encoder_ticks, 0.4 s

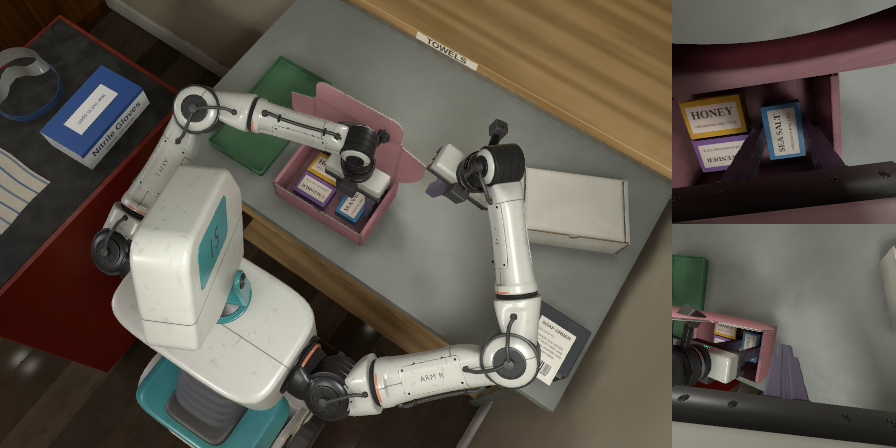R joints 128 48 -98 85 -55 94 -138, 477 -206 173, 10 34 -93, 3 -94 -34, 0. L joints 118 1 -104 79 120 -83 73, 428 -57 23, 0 0 -100, -1 -100 0, 56. Torso joints 198. Base. Camera -35 -298 1204, 31 20 -93, 53 -85 0
3499,2593,931,3018,1425,3115,478,0,3392,2054,868,2947,3417,1098,2876,56,198,0,0,2048

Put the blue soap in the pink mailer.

3499,2594,931,3018,1425,3115,478,4,3392,2054,868,2948,3417,1098,2875,71,198,0,0,2048
